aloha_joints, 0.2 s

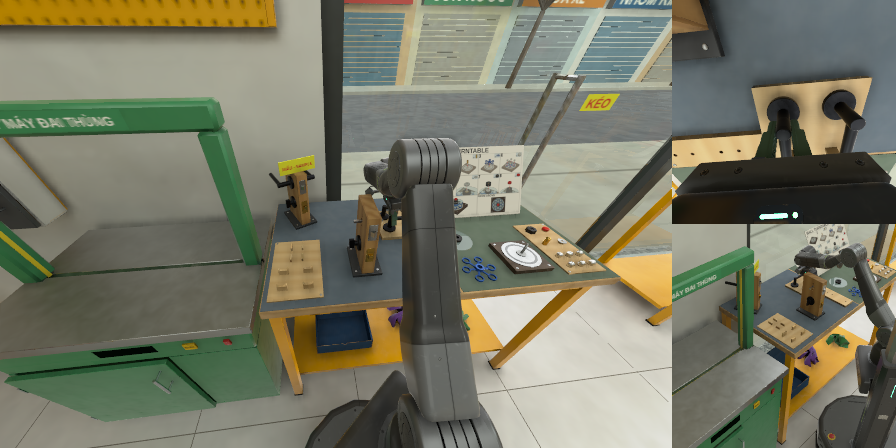R joints -51 51 56 -9 72 90, 538 433 54, 11 -9 -99, 60 80 0, 19. Torso joints 390. Base. Head 47 38. Camera -109 66 589, 54 58 -61, 73 -68 0
[-0.885, 0.892, 0.985, -0.151, 1.261, 1.569, 0.17, 0.390, 0.000, 0.000, 0.000, 0.822, 0.659]

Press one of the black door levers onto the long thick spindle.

[-0.885, 0.871, 0.965, -0.150, 1.302, 1.564, 0.00, 0.390, 0.000, 0.000, 0.000, 0.822, 0.659]
